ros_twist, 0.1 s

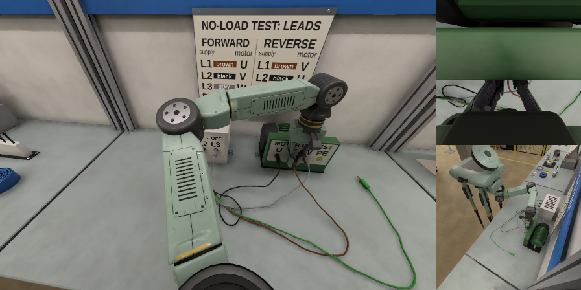R 657 -207 88, 0 0 -100, -1 -100 0, 13. Base. Head 7 40. Camera 240 10 477, 76 9 -64, 12 -99 0

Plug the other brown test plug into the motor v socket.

twist: {linear: {x: 0.025, y: -0.003, z: -0.001}, angular: {x: 0.00, y: -0.03, z: 0.03}}
gripper: {position: 0.000}
cmd_vel: {linear: {x: 0.000, y: 0.000}, angular: {z: 0.00}}
head: {pan: 0.00, tilt: 0.00}
